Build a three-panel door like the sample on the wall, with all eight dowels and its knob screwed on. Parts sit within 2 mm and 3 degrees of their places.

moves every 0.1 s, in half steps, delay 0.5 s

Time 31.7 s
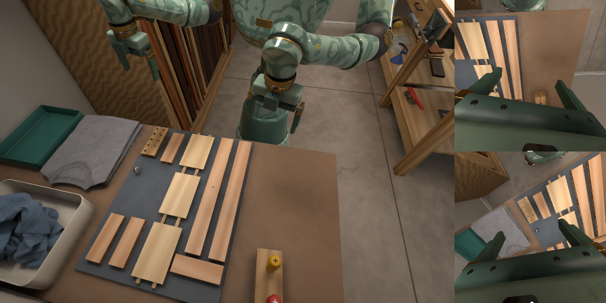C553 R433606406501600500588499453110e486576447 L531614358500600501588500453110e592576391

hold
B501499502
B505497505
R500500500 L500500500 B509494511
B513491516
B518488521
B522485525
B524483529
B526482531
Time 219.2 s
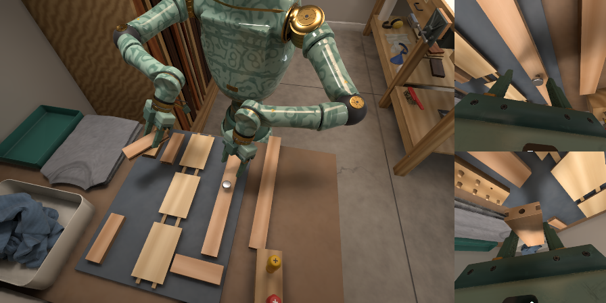C553 R433648371456582463564500424050e412598447 L502669357473594478563500422070e589616373

R495460480525446564500
R492466479534444568500
R490472483542448568500
R487480489548450567500
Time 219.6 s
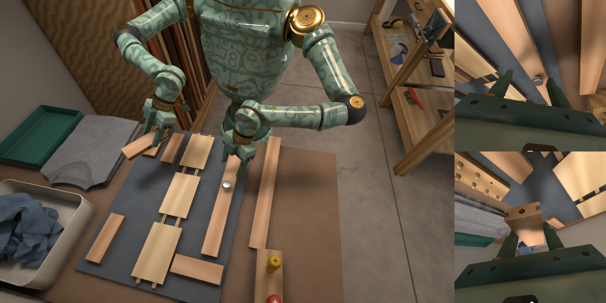C553 R433644370452578461572510431050e413596446 L502669357473594478563500422070e589616373

R485486498555452563500
R480492505559454558500e505478497
R477498512564456555500
R474504518568456550500
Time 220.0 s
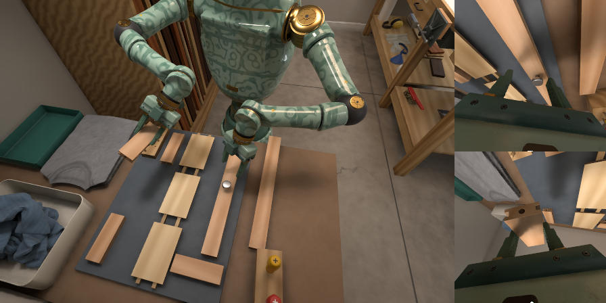C553 R432637365435561454576558470050e418592442 L502669357473594478563500423070e589616373

R471508525571456548500
R467512530572454545500
R467516534574452541500
R467522539575452539500
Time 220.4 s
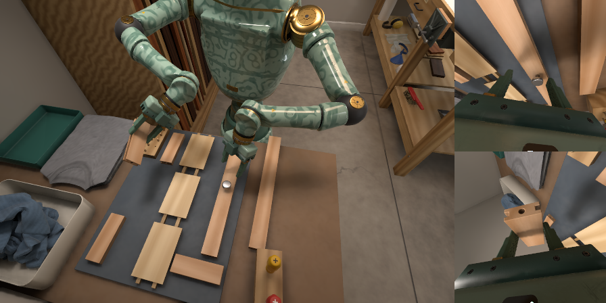C553 R427635366427550453544587524050e419588441 L502669357473594478563500422070e589616373

R467526541576452536500
R467534541575450534500e470490528
R467542539570452530500e473494526
R475546532551462523500e481504519
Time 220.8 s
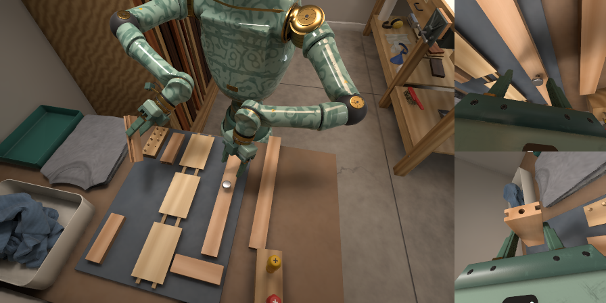C553 R421638371426549454499567574050e414585445 L502669357473594478563500422070e589616373

R485546521532476514500
R495530510516488507500
R498510504
hold
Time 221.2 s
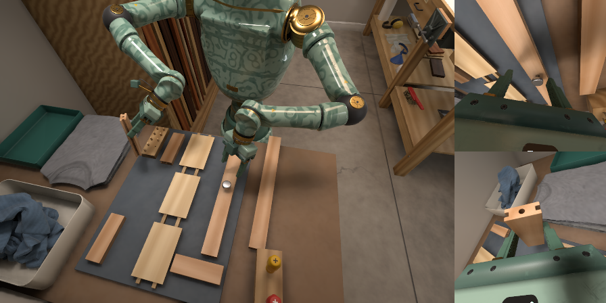C553 R414645380429555456458516589050e408583451 L502669357473594478563500422070e589617373

R501498502500500500500
hold
hold
hold
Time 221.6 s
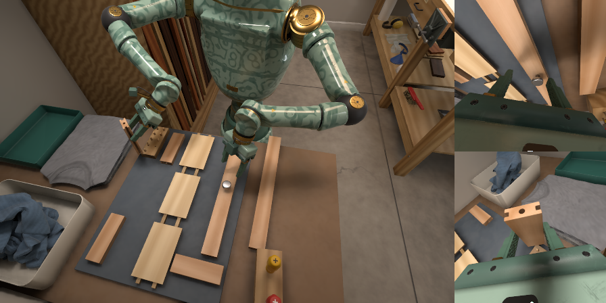C553 R412652382430557456447500585050e406585452 L502669357473594478563500422070e589616373

R513500506
R524502513
R524506513
R518506510
R509504506
hold
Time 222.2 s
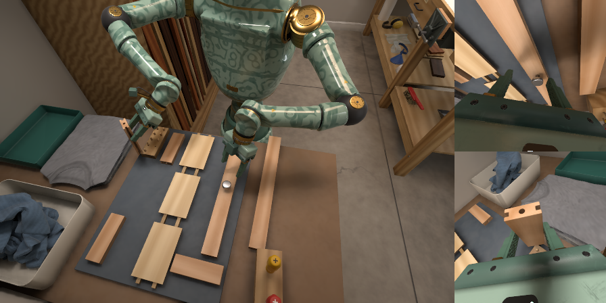C553 R412652382430557457447500585050e407585452 L502669357473594478563500422070e589616373

hold
R501500502
R501504502
R501506502
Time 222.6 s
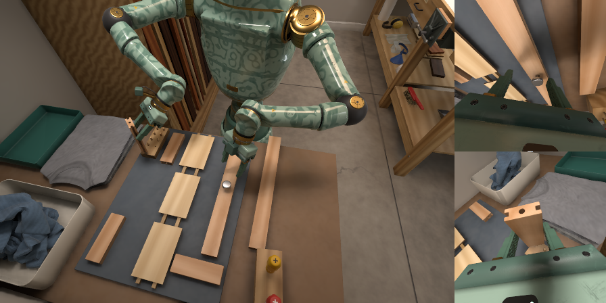C553 R416653385430557456447500585050e408586451 L502669357473594478563500422070e589616373

R500508500
R500508500
R500512500
R500514500
R500516500
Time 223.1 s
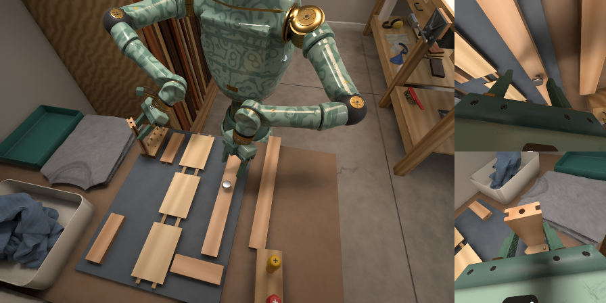C553 R416654385430557457447500585050e408586451 L502669357473594478563500422070e589616373

R500518500
R501520502
R501524502
R499500498500500500500
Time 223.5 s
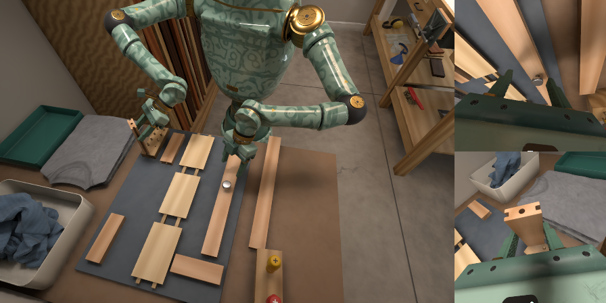C553 R416655385430556457447500585050e408587450 L502669357473594478563500422070e589616373

R498496501501500497500
hold
hold
hold
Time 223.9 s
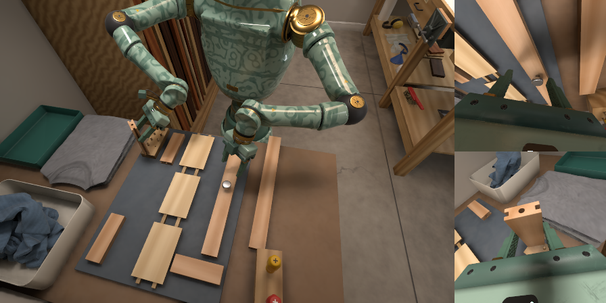C553 R416657385429555456447500585050e409589450 L502669357473594478563500422070e589616373

hold
R501486502501502497500
R502474503
R501462502
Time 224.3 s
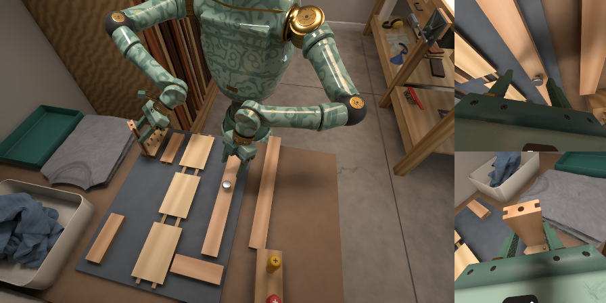C553 R416657385430556456447500585050e408588450 L502669357473594478563500422070e589616373

R501454502499502498500
R504436500498506497500
R512420497492514491500
R527418498479538477500
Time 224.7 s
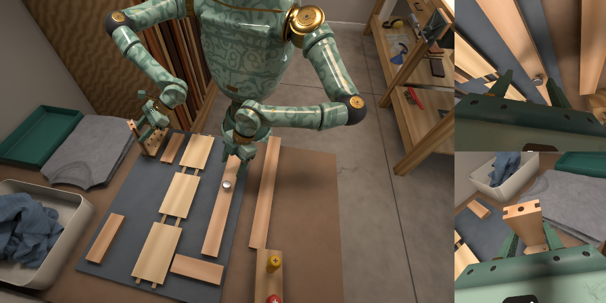C553 R416655385430557457448500585050e408586451 L502669357473594478563500422070e589616373

R542426496465560462500
R555444495457572456500
R561460496453576454500
R566476500450574456500
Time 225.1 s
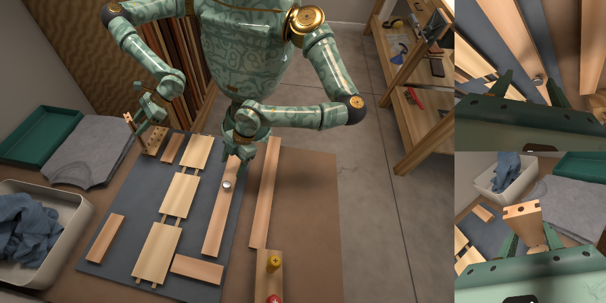C553 R417644385430558458450503587050e408579452 L502669357473594478563500422070e589616373

R571488501448570457500
R579504506443566457500
R586518511441560454500
R594534520440548452500
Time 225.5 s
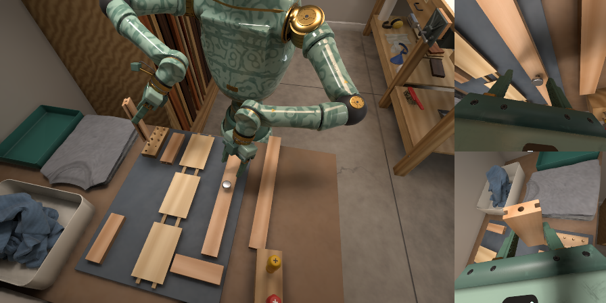C553 R426630384433568472495534594050e416568448 L502669357473594478563500422070e589616373

R599548529444534450500
R602564536452516447500
R603574543461498447500
R603580550474480446500
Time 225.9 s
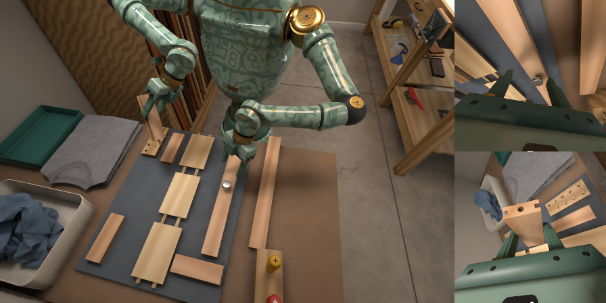C553 R441629385443578474552558563050e423562445 L502669357473594478563500422070e589616373

R602580555486466446500
R598576557496458447500
R594570558505456450500
R579554548512460458500
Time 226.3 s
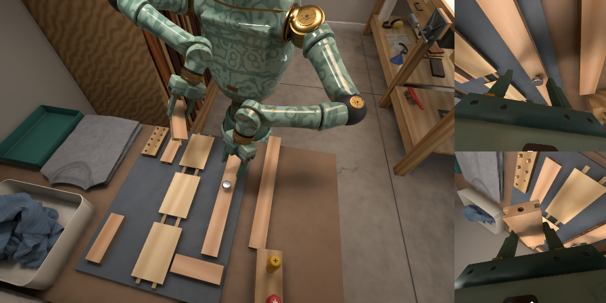C553 R462640390466582454582550528050e420568445 L502669357473594478563500422070e589616373

R562536537514468468500 L500498504500502500508
R536516520507480481500 L499488526504514500500
L500472549508528502500
L496450570514552508500
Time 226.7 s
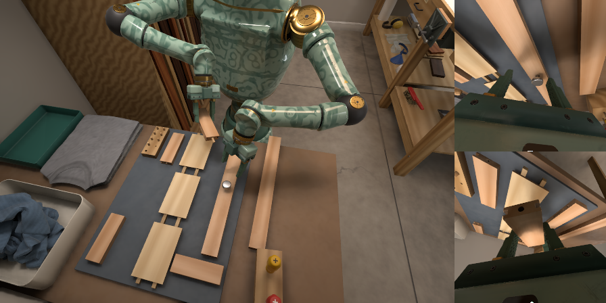C553 R483657402510583445587520544050e410591449 L502669357473594478563500422070e589616373

L494436583519574512500
L495432585518586515500
L497438579513590518500
L498452574507592524500
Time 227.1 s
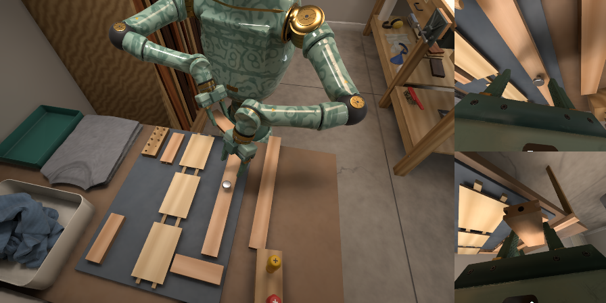C553 R494663408535582455579499561050e407598452 L502667360471594482558502418078e591615373

L502470569502590527500
L507492569495590526500
L508512563492586526500
L502526553492570521500
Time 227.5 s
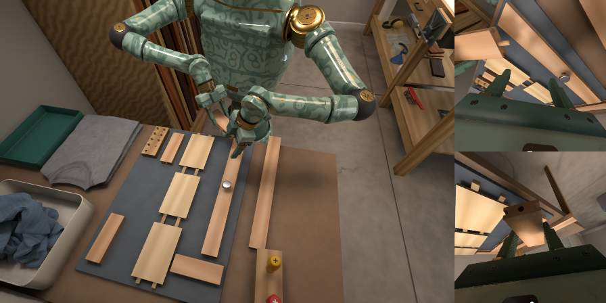C553 R493663408535582455579499561050e407598452 L501655376461591511508515402078e595611373

L498530539494548518500
L497520523496526509500
hold
hold
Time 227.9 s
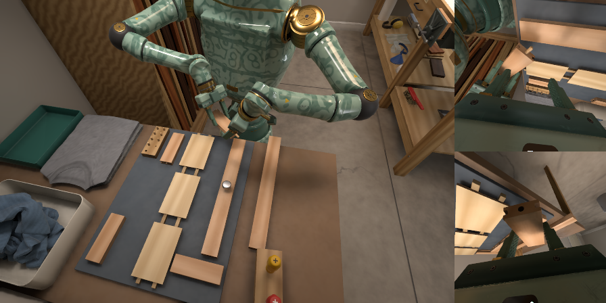C553 R493663408535582455579500561050e407598452 L502650391461584536444510417078e595615374

hold
hold
hold
hold
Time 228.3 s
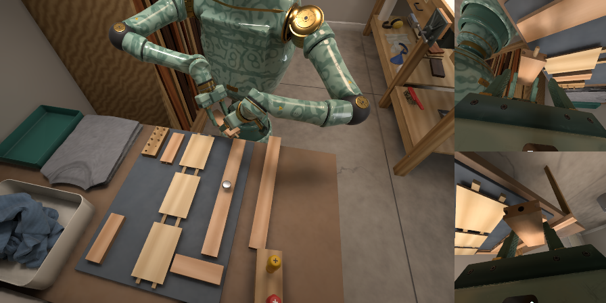C553 R493663408535582455579500561050e407598452 L502655398465582545421500438078e593619375

L493510511
L486522520502502499500
L485528525
L484530524500502500500
L486528520
L489524516
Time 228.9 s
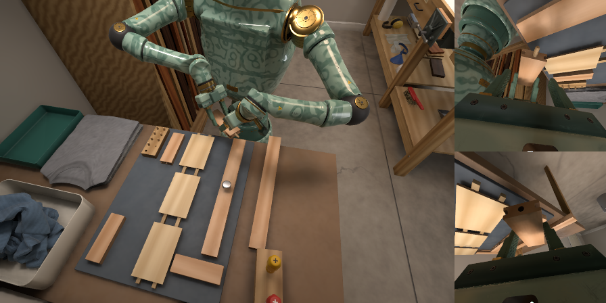C553 R493663408535582455579500561050e407598452 L501656398465582545422500438078e592619375

L493516511
L499506505500500500500
L501500502
L500498500500500500460
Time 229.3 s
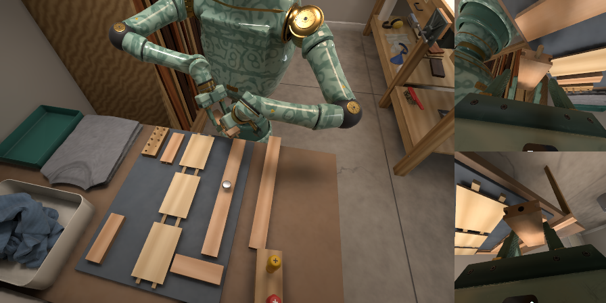C553 R493663408535582455579500561050e407598452 L498662403466582546421501439078e589624376

L500498500500500500460
L500498500500500500460
hold
hold
L501500502500500500460
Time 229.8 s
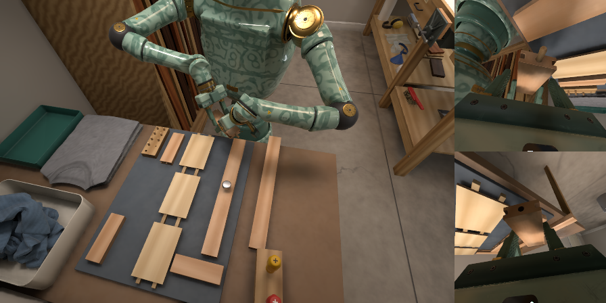C553 R493663408535582455579500561050e407598452 L497664404466582546421501439078e588625376

L501500502500500500490
L500500500500500500490
L500500500500500500490
hold
hold
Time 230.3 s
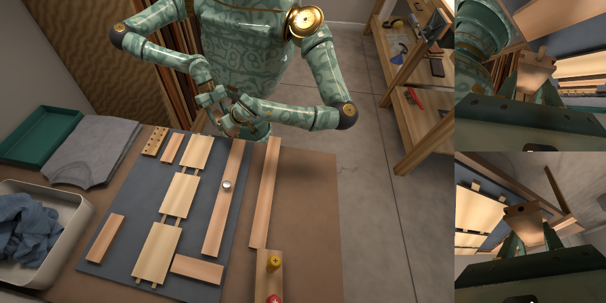C553 R493663408535582455579500561050e407598452 L497664404466582546421501439049e588625376

hold
hold
R501500502500500500528
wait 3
R495486508
R486464520e482460513
R477450523501500502500e479446520
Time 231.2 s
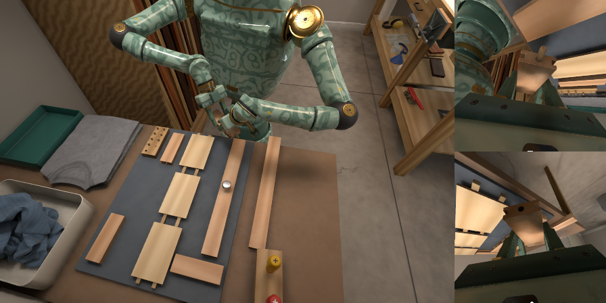C553 R494664408535582455579500561077e407598452 L497664404466582546421501439050e588625376

R473448517504500502500e482442520
R469452495511504507500 L501498502
R461460470520512514500
R458462458527516521500
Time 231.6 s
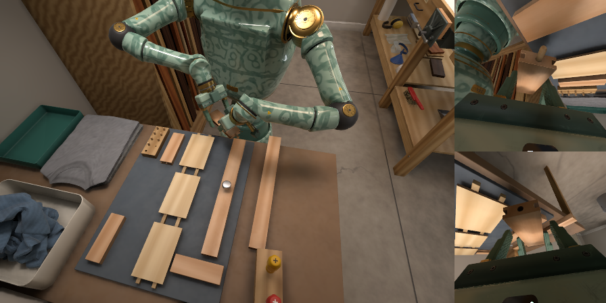C553 R493662409535582455579499561078e406595453 L497664404466582546421501439050e588625376

R457464460533518524500
R457464468537520527500
R456464473543520528500
R456462466542514526500
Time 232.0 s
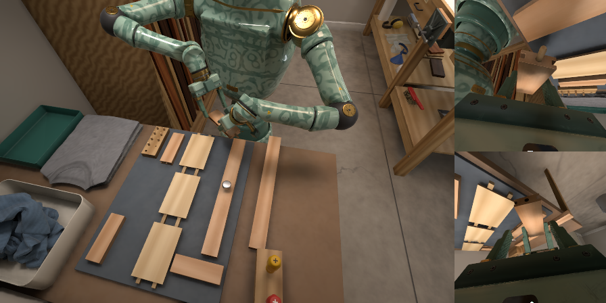C553 R486651410531585459580499560078e405580455 L497664404466582546421501439050e588626376

R458460453540506523500
R461460432530494515500
R464460407515480505500
R464462395503476498500
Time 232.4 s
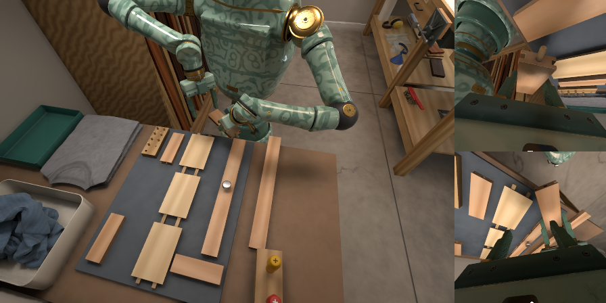C553 R477644402511597478588501548078e415564450 L497664404466582546421501439050e588626376

R463462396496478498500
R464466410493484497500 L496486500494506506500
R470470427495490499500 L487464501485514514500
R475474443496494500500 L469448503470528523500
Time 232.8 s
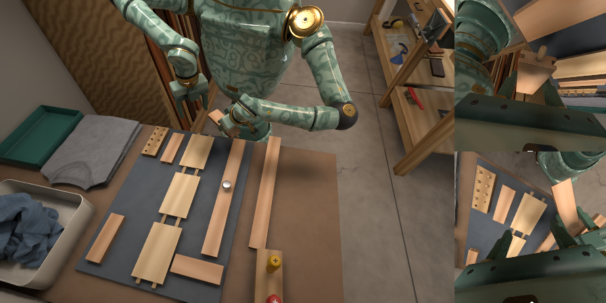C553 R469636390498600503588501548078e427564442 L497664404466582546421501439050e588625376

R478478457e543526478 L442442505454542533500
R484486470e533524485 L419446505443550537500e418508489
R490496487e515516491 L404456504438552537500
R496500498e502504499 L395466505436550534500
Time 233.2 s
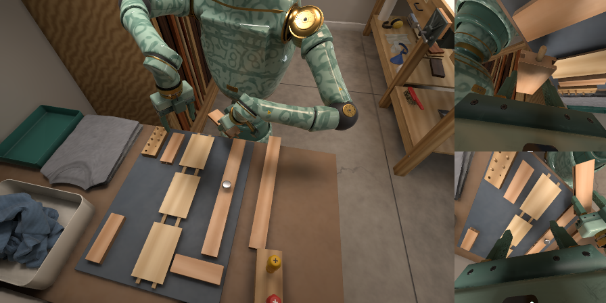C553 R461628370500600502580499560078e436570436 L496662404465582545419497442050e587625375

L388472505433548532500
L384476502429546529500
L382482502427544526500
L380486498424540521500
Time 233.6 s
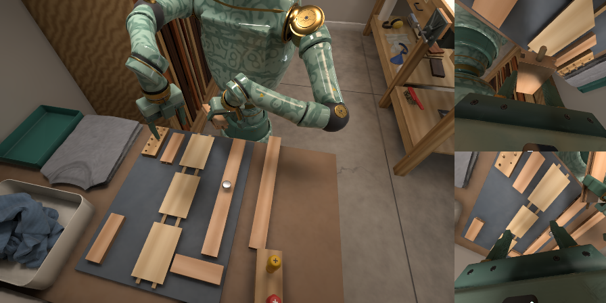C553 R457624362500600501579499562078e443575432 L483651404457586528410463476050e572625373

L379490497419536517500
L384500494417530513500
L393512493415526507500
L417522494427520503500
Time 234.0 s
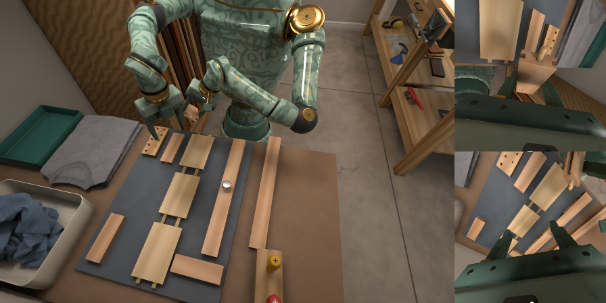C553 R457624362500600500579500561078e443575432 L460646405444583504422446530050e549626376

L447532495443514499500
L475528497464508499500
L493516500
L500506500496502500500
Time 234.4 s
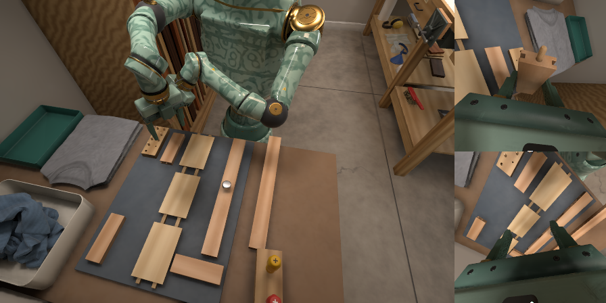C553 R457624362500600500579500561078e443575432 L435646403433570474440470574050e529624383

hold
hold
hold
hold
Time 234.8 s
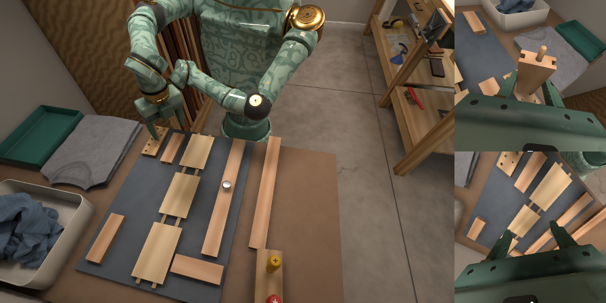C553 R457624362500600500579500561078e443575432 L424651402431558457447500585050e523624387

hold
L510502508
L517504516
L520504518
L519506516500498500500
L516508514
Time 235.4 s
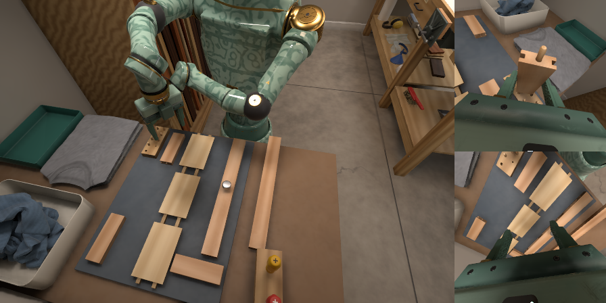C553 R457624362500600500579500561078e443574432 L424652402430557457448500585050e523624387

L511508510
hold
L501502502
hold
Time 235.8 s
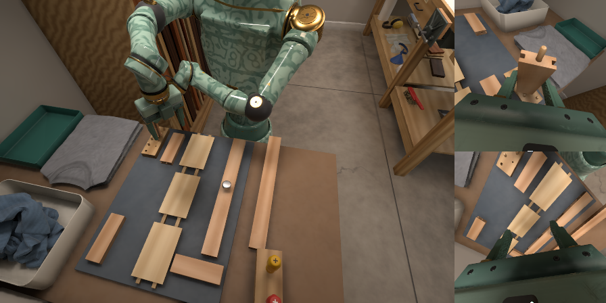C553 R457624362500600500579500561078e443574432 L428653406430557457447500585050e525626387

hold
L501498502
hold
hold
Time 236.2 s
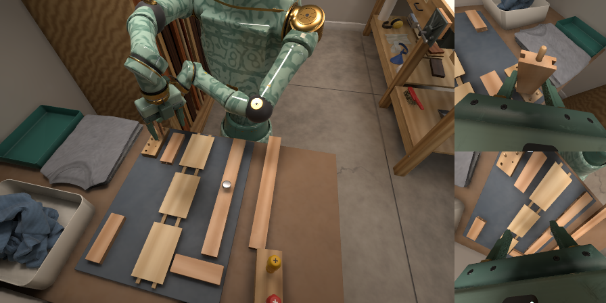C553 R457624362500600500579500561078e443574432 L429654407431557456447500585050e525628387

L502498503
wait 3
L500500500
L500504500
L501508502
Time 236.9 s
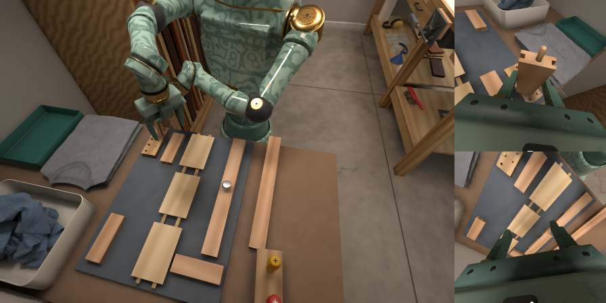C553 R457624362500600500579500561078e443574432 L429654407431557457447500585050e525628388

L503510501
L503510501
L500510500
L500512500
L500514500
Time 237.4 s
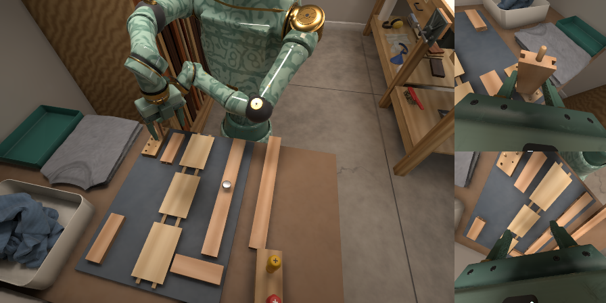C553 R457624362500600500579500561078e443574432 L429655407431557456447500585050e525628388

L500518500
L500520500
L500522500502500496500
L500524500
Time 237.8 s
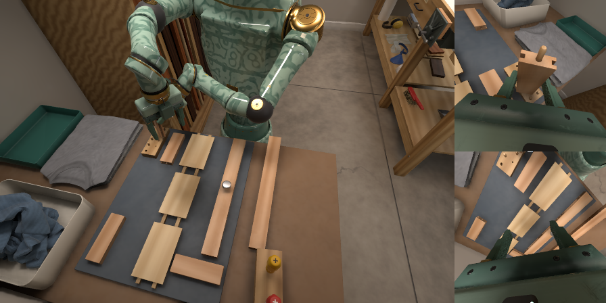C553 R457624362500600500579500561078e443574432 L429656407430557456447500585050e526629388

L500498500500500500500
L500494500501500497500
hold
hold
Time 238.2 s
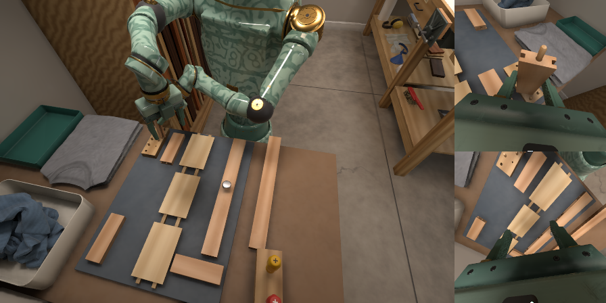C553 R457624362500600500579500561078e443575432 L429658407430556456447500585049e526629388

hold
hold
hold
L501490502502502499500
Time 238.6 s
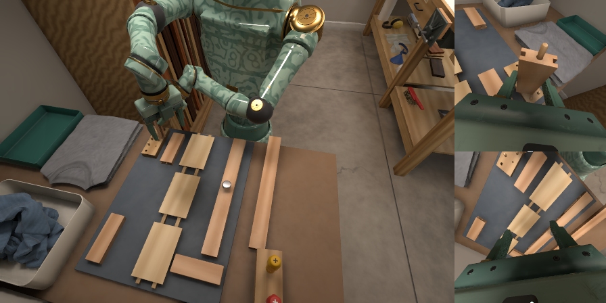C553 R457624361500600500579500561078e443575432 L429658407430557456447500585050e526629388

L503480501503502498500
L502472499
L500470500
L498468501
L500466500
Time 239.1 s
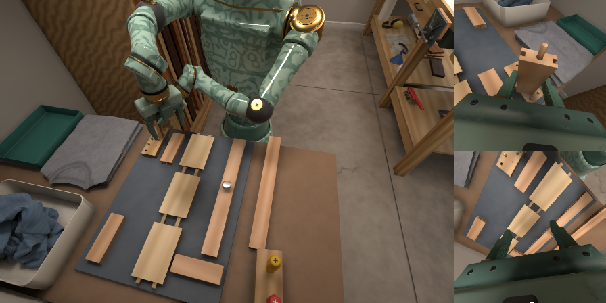C553 R457624362500600500579500561078e443574432 L429658407430557456447500585050e526629388

L500476500
hold
hold
hold
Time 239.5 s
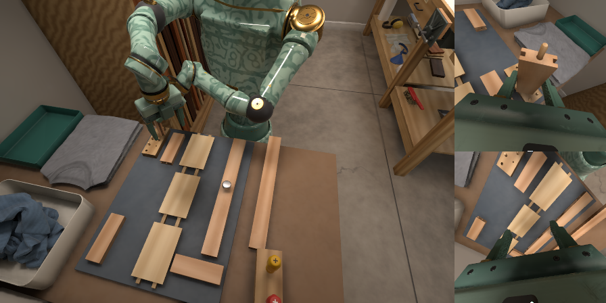C553 R457624362500600500579500561078e443574432 L429652407431558458448499585050e525626387

hold
B500501501
B499505510
B497512525
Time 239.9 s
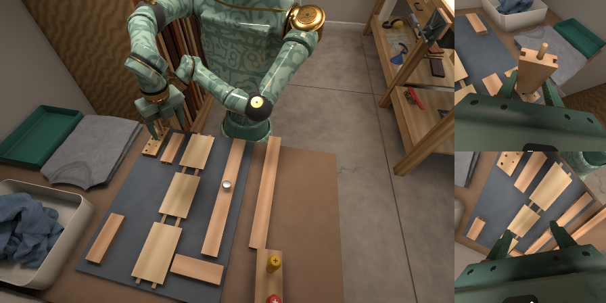C553 R457624362500600500579500561078e443574432 L429648407431558458448499585050e525625386

B495519542
B493525556
B492529564
B492530565
B493528561
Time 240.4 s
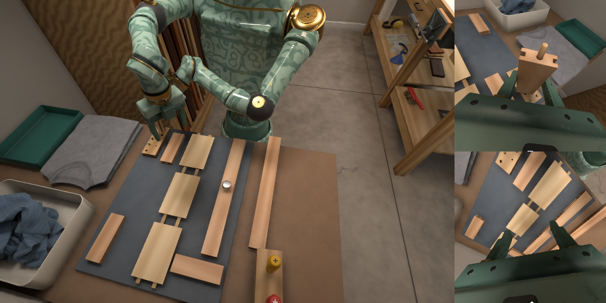C553 R463624359500600500577500564078e447574429 L433649403432559455445500583050e530625386

B494523550
B496517535
B498508517
hold
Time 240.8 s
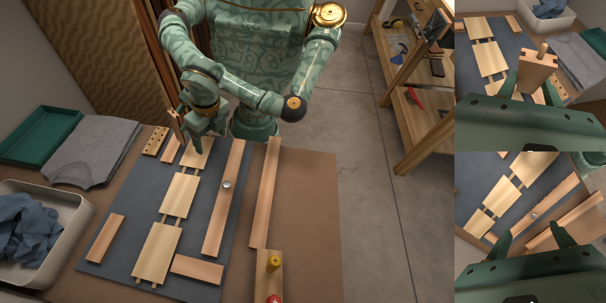C553 R499624347500600500565500576078e470575413 L462648385441558444431499573050e560625385

hold
hold
hold
hold
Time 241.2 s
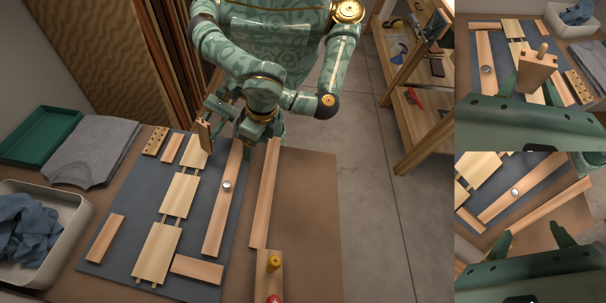C553 R522624343499600500556500583078e486574406 L481648377447558438424499565050e578625388

hold
L516486498515492511500
L537476493534482523500
L571482485551474533500
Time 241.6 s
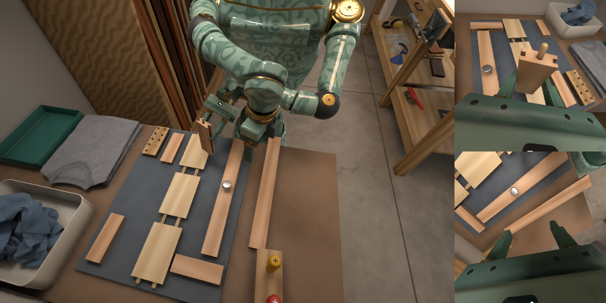C553 R521624343500600500556500583078e486574406 L481648377447558438424499565050e578625388

L595494477558468536500
L611508474562464535500
L615516473561464531500
L617522472559464525500
